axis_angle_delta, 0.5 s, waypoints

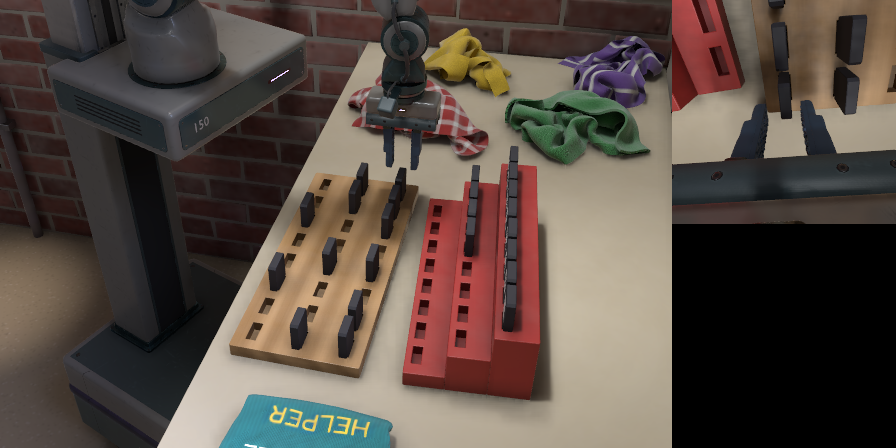R 440 114 89, 1 0 -100, -93 -36 -1, 30. Base. Camera 1021 -840 821, -48 63 -61, 81 59 -3

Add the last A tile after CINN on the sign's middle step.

position: -0.1 -0.1 -4.4; rotation: 0.36 0.83 0.43 0.1
base: 0.0 0.0 0.0
